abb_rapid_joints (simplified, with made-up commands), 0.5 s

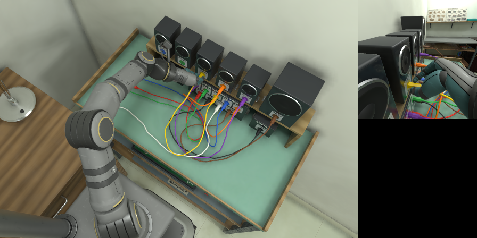R joints -53 42 -34 88 135 -57 -12, 588 83 182, 71 -15 -69, -16 -99 5, 3, tips 7 29 103, 13 52 106, 5 38 53. Torso joints 589. Base. Camera 111 -148 1062, 32 21 -92, 56 -83 0
MoveAbsJ [-53.0,41.8,-33.9,88.3,135.0,-57.2,-11.8], v10, fine, tool0;
g_MoveTo 3.4;
Set_thumb [7.3,28.9,103.3];
Set_index [12.8,52.2,105.9];
Set_middle [5.4,37.7,52.7];
Set_torso [588.8];
Set_base [0.0,0.0,0.0];

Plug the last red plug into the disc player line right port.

MoveAbsJ [-61.2,23.4,-38.6,108.6,118.3,-43.3,-11.2], v200, fine, tool0;
g_MoveTo 13.3;
Set_thumb [12.3,21.3,104.5];
Set_index [12.6,58.2,105.2];
Set_middle [5.4,36.5,61.5];
Set_base [0.1,0.0,0.0];
